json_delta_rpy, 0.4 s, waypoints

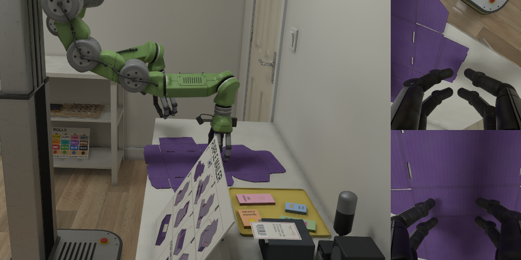R 597 -169 47, -4 -1 -100, -14 99 0, 66, tips 18 -41 147, 18 40 146, -18 40 147, -18 -40 147. L 413 73 106, 26 0 -97, -45 88 -12, 16, tips 18 20 145, 18 -12 144, -18 -12 144, -18 11 144. Base. Camera 420 -1680 689, 6 94 -34, 100 -4 5

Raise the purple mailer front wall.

{"right": {"position": {"x": 0.8, "y": 2.4, "z": -32.1}, "rotation": {"roll": 0.0, "pitch": -0.1, "yaw": -0.2}, "thumb": {"thumb_x": 0.0, "thumb_y": 0.2, "thumb_z": 0.0}, "index": {"index_x": 0.0, "index_y": 0.0, "index_z": -0.1}, "middle": {"middle_x": 0.0, "middle_y": 0.2, "middle_z": 0.0}, "ring": {"ring_x": 0.0, "ring_y": -0.2, "ring_z": 0.2}}, "left": {"position": {"x": 0.3, "y": 0.4, "z": -0.4}, "rotation": {"roll": 11.5, "pitch": 4.9, "yaw": -47.1}, "grip": 0.20, "thumb": {"thumb_x": 0.0, "thumb_y": 0.4, "thumb_z": 2.0}, "index": {"index_x": 0.0, "index_y": -9.0, "index_z": 2.8}, "middle": {"middle_x": 0.0, "middle_y": -9.0, "middle_z": 2.8}, "ring": {"ring_x": 0.0, "ring_y": 9.4, "ring_z": 2.8}}}
